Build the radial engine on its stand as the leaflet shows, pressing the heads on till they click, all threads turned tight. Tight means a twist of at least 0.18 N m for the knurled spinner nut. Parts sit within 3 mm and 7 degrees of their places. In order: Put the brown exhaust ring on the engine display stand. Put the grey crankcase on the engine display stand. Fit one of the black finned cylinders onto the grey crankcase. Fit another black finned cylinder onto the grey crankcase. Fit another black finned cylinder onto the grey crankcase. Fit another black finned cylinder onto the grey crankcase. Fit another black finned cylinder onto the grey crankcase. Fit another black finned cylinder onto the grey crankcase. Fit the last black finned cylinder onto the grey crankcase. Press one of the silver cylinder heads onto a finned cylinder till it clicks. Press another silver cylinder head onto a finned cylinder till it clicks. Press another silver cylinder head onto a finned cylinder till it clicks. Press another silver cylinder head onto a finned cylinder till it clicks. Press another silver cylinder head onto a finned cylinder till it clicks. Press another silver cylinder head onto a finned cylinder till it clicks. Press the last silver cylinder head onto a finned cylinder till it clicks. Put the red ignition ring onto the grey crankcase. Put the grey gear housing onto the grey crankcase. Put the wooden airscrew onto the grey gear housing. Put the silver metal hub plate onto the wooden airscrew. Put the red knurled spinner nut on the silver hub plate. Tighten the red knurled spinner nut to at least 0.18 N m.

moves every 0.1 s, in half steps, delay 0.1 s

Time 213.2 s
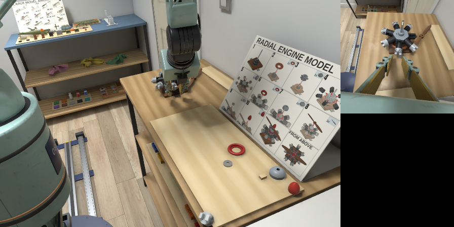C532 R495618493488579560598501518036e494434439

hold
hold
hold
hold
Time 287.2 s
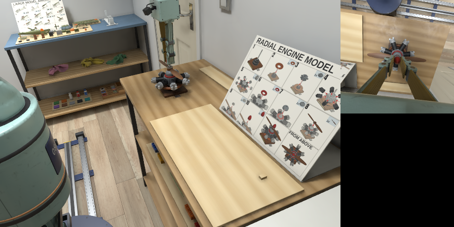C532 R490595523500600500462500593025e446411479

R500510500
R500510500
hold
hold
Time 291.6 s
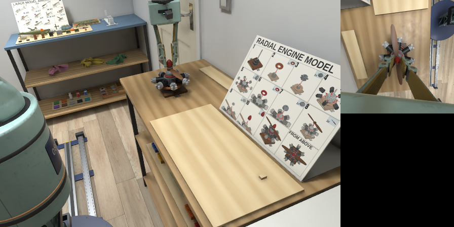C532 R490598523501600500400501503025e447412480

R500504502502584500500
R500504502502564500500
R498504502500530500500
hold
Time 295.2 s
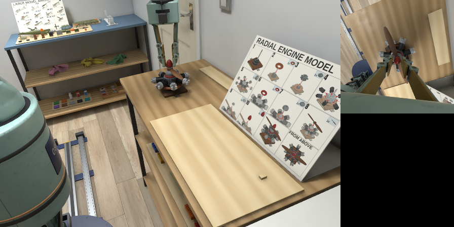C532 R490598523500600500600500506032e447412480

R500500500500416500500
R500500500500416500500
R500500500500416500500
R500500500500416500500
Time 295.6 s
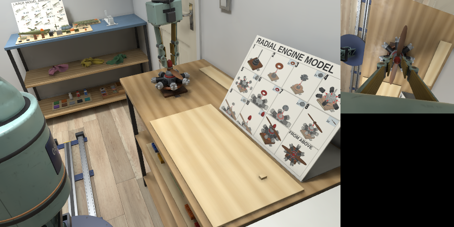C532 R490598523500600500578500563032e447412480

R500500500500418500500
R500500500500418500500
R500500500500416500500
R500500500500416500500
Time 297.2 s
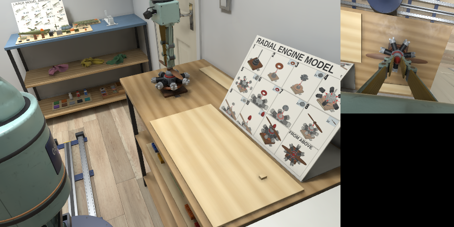C532 R490598523500600500463500593025e447412480

R500500500500568500500
R500500500500582500500
R500500500500584500500
R500500500500584500500
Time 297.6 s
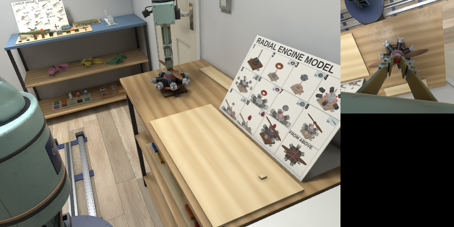C532 R490598523500600500517500599025e447412480

R500500500500584500500
R500500500500584500500
R500500500500584500500
R500500500500584500500
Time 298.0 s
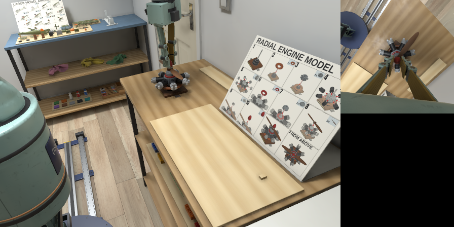C532 R490598523500600500571500570025e447412480

R500500500500584500500
R500500500500584500500
R500500500500582500500
R500500500500582500500
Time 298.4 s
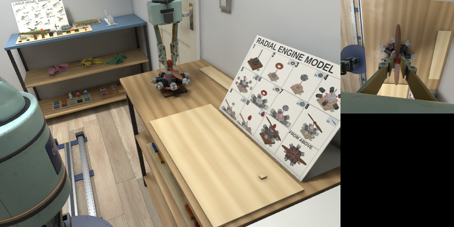C532 R490598523500600500599500516025e447412480

R500500498500584500500
R498500498500584500500
R498500498500584500500
R498500500500584500500
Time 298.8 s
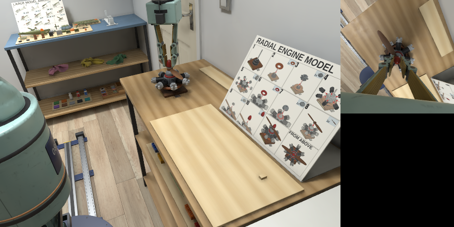C532 R490598523500600500589500455025e447412480

R498500500500584500500
R498500500498584500500
R498500498500584502500
R498500498500582502500
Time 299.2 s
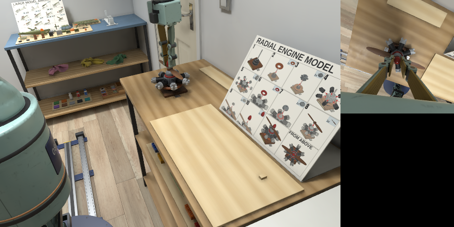C532 R490598523500600500546500411025e447412480

R498500498500582500500
R498500500498584500500
R498500500500584500500
R498500500500584502500
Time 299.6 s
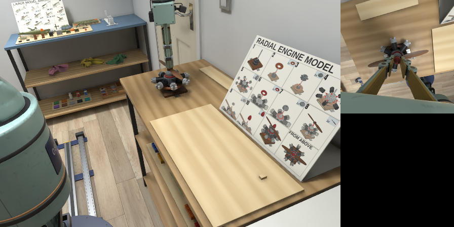C532 R490598523501600500486500401025e447412480

R498500500500584502500
R498500500500584500500
R498500500500582500500
R498500500500582500500
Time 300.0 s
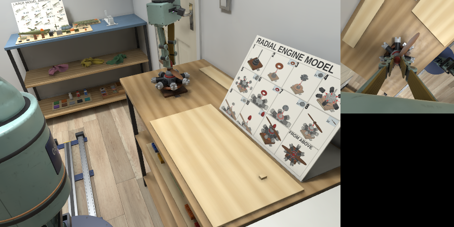C532 R490598523501600500431500428025e447412480

R498500500500584502500
R498500500500584500500
R498500500500584500500
R498500500500584500500
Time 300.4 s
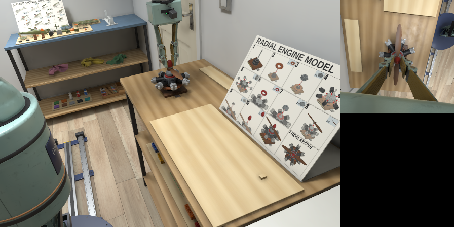C532 R490598523501600499402500481025e447412480

R498500500502584502500
R498500500502582500500
R498500500500582500500
R498500500500558500500
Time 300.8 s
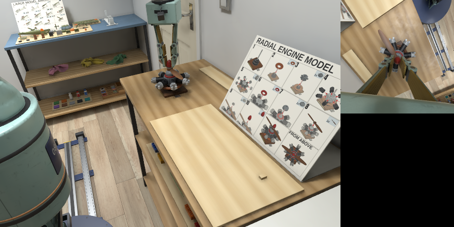C532 R490598523501600500409500542025e447412480

R500500500500526502500
hold
hold
R498500500500498500507
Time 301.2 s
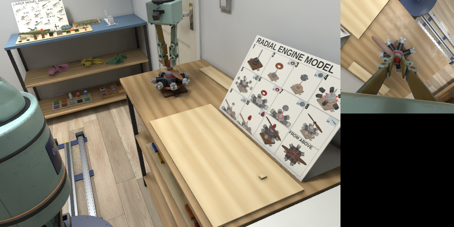C532 R490598523500600500415500552025e447412480

hold
hold
hold
R500500502500490500500
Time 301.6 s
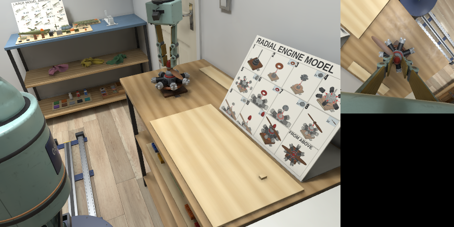C532 R490598523500600500414500552032e447412480

R500500500500458500500
R500500500500430500500
R502500500500418500500
R500500500500416500500
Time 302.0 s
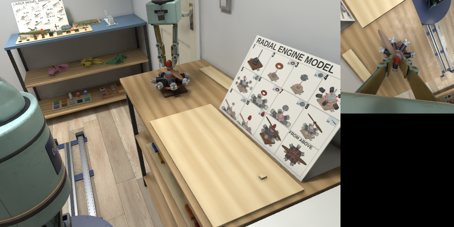C532 R490598523500600500401500511032e447412480

R500502500500416500500
R500500500500416500500
R500500500500416500500
R500500500500416500500
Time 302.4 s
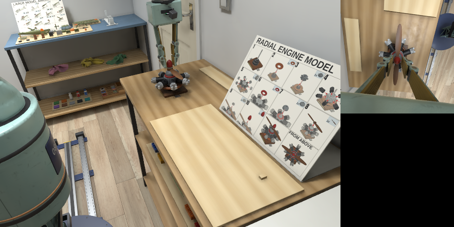C532 R490598523500600500413500451032e447412480

R500500500500416500500
R500500500500416500500
R500500500500418500500
R500500500500418500500
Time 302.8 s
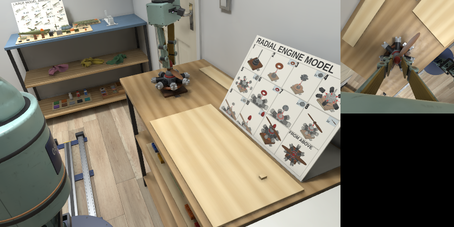C532 R490598523500600500451500413032e447412480

R500500500500416500500
R500500500500416500500
R500500500500416500500
R500500500500416500500
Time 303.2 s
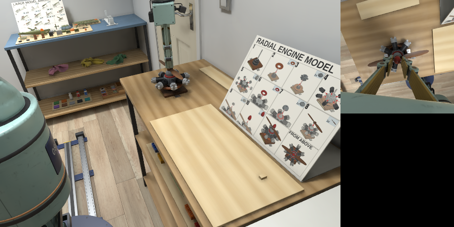C532 R490598523500600500519500402032e447412480

R500500500500418500500
R500500500500418500500
R500500500500416500500
R500500500500416500500
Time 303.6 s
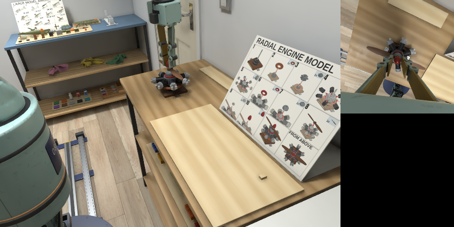C532 R490598523500600500572500431032e447412480

R500500500500416500500
R500500500500418500500
R500500500500418500500
R500500500500416500500
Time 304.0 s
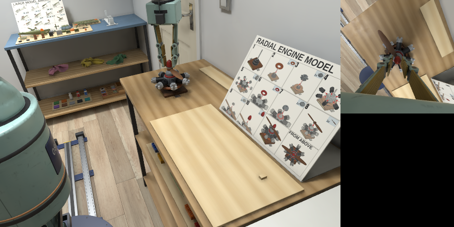C532 R490598523500600501599500485032e447412480

R500500500500416500500
R500500500500416500500
R500500500500416500500
R500500500500416500500
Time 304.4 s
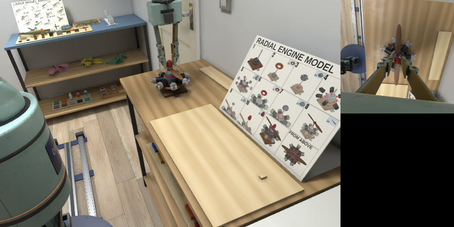C532 R490598523500600500589500546032e447412480

R500500500500418500500
R500500500500418500500
R500500500500416500500
R500500500500416500500
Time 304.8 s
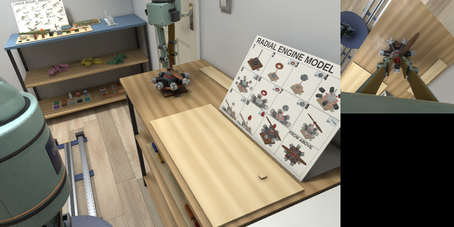C532 R490598523500600500552500585032e447412480

R500500500500416500500
R500500500500418500500
R500500500502418500500
R500500500502418500500
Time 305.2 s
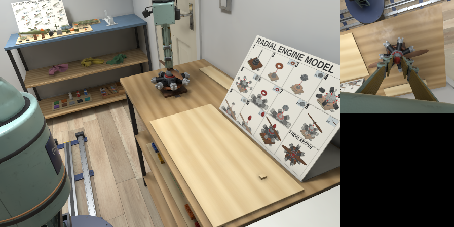C532 R490598523500600500485500599032e447412480

R500500500500444500500
R500500500500478500500
R500500500500496500500
hold
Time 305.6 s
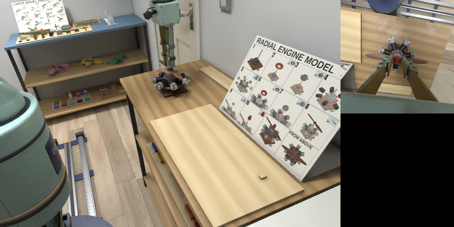C532 R490598523500600500461500592032e447412480

R500500500500502500490
hold
hold
hold
hold
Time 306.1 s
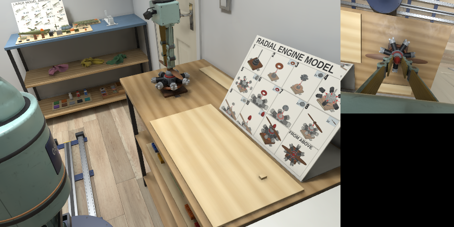C532 R490598523500600500461500592032e447412480

hold
hold
hold
R500500500500502500500
R500500500500528500500
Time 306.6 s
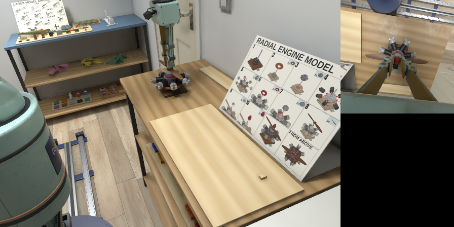C532 R490598523500600500462500592025e447412480

R500500500500560500500
R500500500500578500500
R500500500500584500500
R500500500500584500500
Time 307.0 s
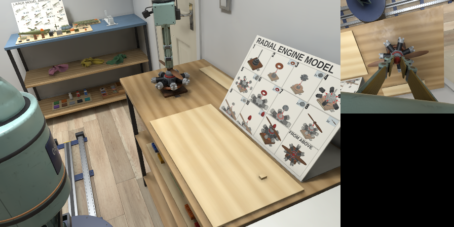C532 R490598523500600500512500599025e447412480

R500500500500584500500
R500500500498584500500
R500500500498584500500
R500500500500584500500
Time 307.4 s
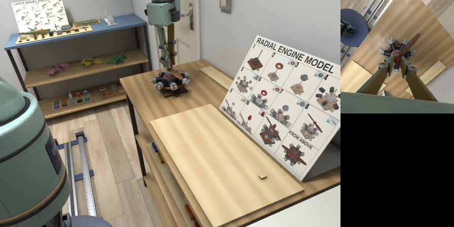C532 R490598523500600500568500573025e447412480

R500500500500584500500
R500500498500584500500
R500500498500584500500
R500500498500584500500
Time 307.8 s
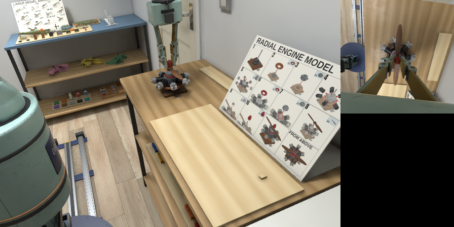C532 R490598523500600500596500527025e447412480

R500500498500584500500
R498500498500582500500
R498500498500582500500
R498500498498584500500
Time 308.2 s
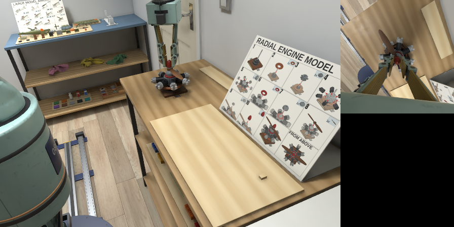C532 R490598523500600501594500467025e447412480

R498500498498584500500
R498500498500584500500
R498500498500584500500
R498500498500584502500
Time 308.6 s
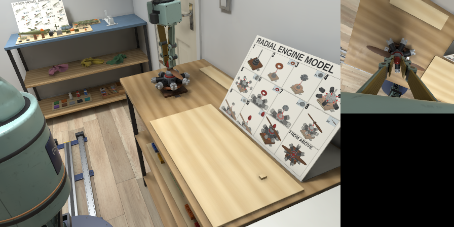C532 R490598523501600500550500414025e447412480

R498500498500584502500
R498500498500582502500
R498500500500582500500
R498500500500584500500
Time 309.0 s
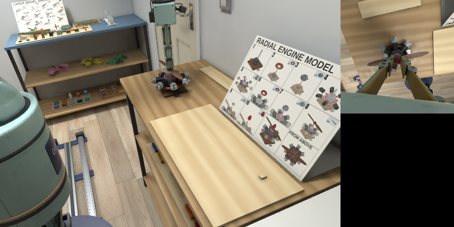C532 R490598523501600500491500400025e447412480

R498500500500584502500
R498500500500584502500
R498500500500584502500
R498500500500584500500
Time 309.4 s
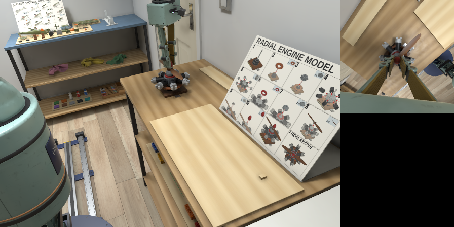C532 R490598523500600500434500425025e447412480

R498500500500584500500
R498500500500582500500
R498500500500582500500
R498500500500584500500
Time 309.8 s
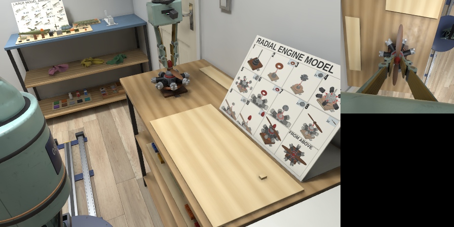C532 R490598523500600500403500476025e447412480

R498500502500584500500
R498500500502584500500
R498500500502582500500
R500500500500568500500
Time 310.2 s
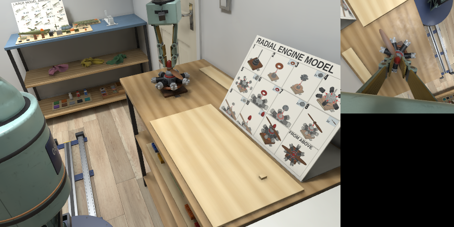C532 R490598523501600500407500538025e447412480

R500500502500536502500
hold
hold
R498500502500498500507
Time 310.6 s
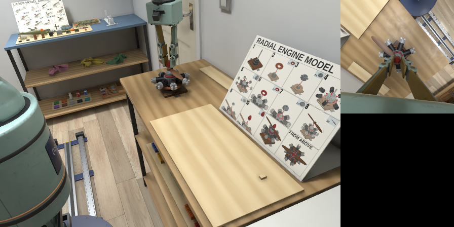C532 R490598523500600500415500552025e447413480

hold
hold
R500500500
R500500500500496500500
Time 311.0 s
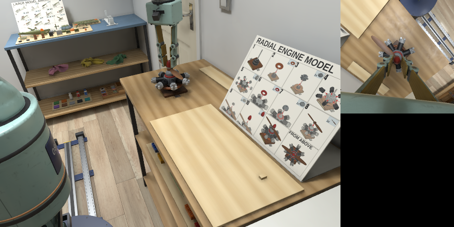C532 R490598523500600500414500552033e447413480

R500500500500468500500
R500500500500436500500
R500500500500420500500
R500500500500416500500
